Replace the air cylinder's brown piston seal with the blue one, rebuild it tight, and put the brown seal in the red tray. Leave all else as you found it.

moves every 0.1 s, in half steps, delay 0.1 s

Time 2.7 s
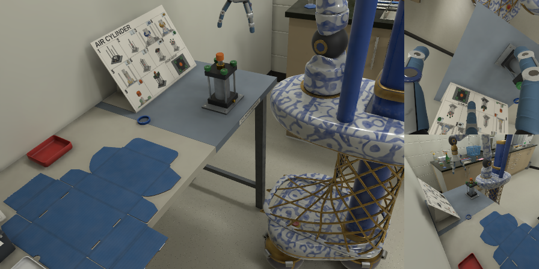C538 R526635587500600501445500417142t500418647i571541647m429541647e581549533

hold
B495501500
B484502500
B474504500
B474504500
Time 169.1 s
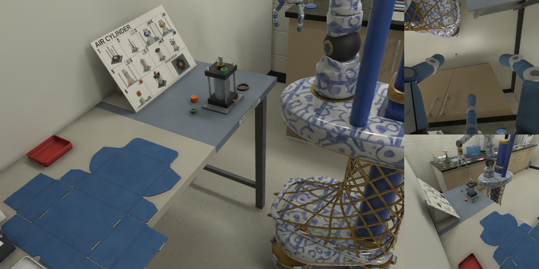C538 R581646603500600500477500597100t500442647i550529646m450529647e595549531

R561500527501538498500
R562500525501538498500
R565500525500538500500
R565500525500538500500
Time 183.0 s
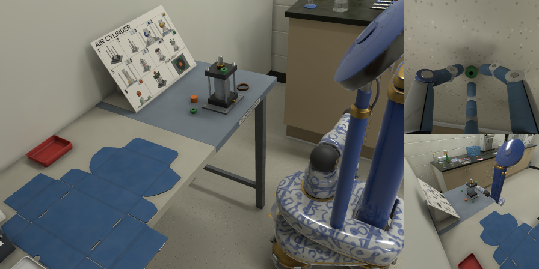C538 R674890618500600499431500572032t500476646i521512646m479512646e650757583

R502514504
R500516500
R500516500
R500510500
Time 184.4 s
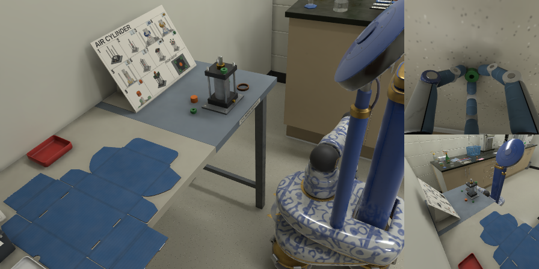C538 R675894619500600500431500572023t500482647i517510646m483510647e650763583

Rt500503498i497498498m503498498
Rt500507496i492495495m509495495
Rt500511494i486492492m514491492
R500498500t500512494i486492492m515491491
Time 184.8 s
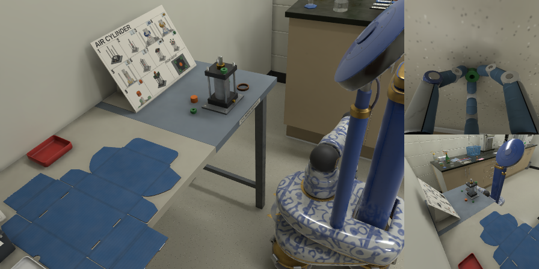C538 R675894619500600500431500572019t500484646i516509646m484509646e650763583

R500490500m515491492
R500478500i487493493
R500456500
R497432501
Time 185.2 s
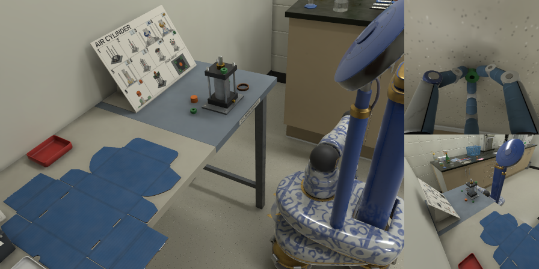C538 R674891619500600500431500572018t500484646i515509645m484509646e650760584

R491410499
R482400498
R471396498499496502500
R462400497499494502500
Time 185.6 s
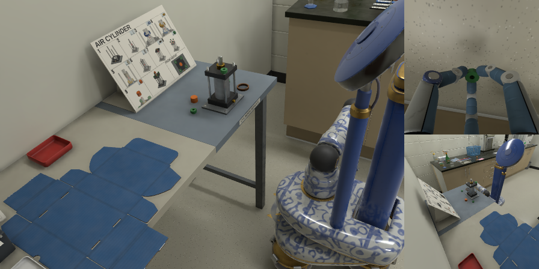C538 R672874619501600500431500572018t500484646i515509645m485509646e649742583

R453402496499494502500
R444406495499494502500
R441408496499492502500
R441408496497492501500
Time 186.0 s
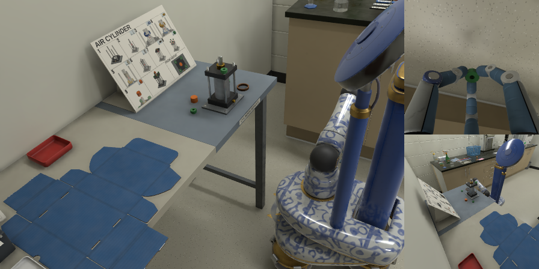C538 R661850618500600501427500569018t500484646i515509645m485509646e639716580

R438410496497494501500
R438408496499494502500
R439408495499494502500
R439410495499492502500
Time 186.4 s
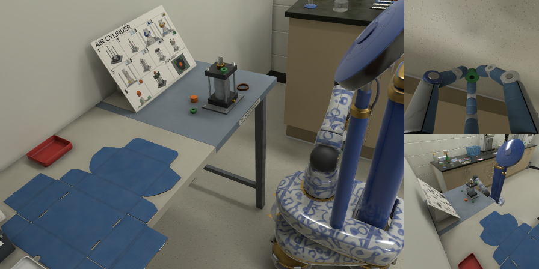C538 R648830616501600501424500565018t500484646i515509645m485509646e628699573

R438410496499492502500
R440408498497494501500
R438408496497494501500
R439408495499494502500i487494494m515491492
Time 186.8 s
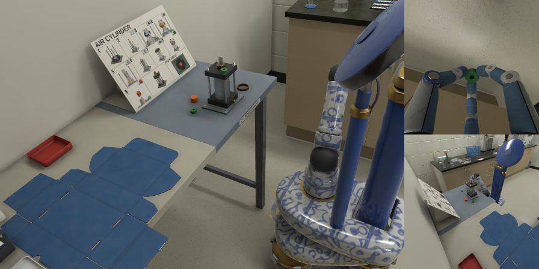C538 R637813615501600501421500562018t500484646i515509645m485509646e620689565

R439408495499494502500
R440408498499492502500
R438408496499492502500
R438408496497494501500
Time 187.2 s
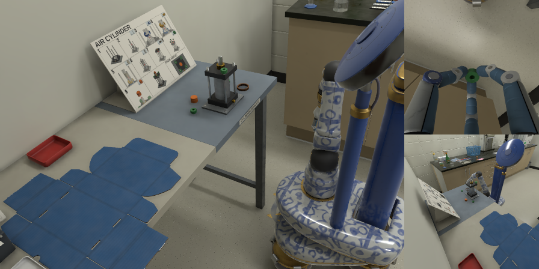C538 R624793614501600501418500558018t500484646i515509646m484509646e611679552

R440410498497494501500
R444416498499494502500
R454430497499494502500i486496493m515490491
R466450497t500509496
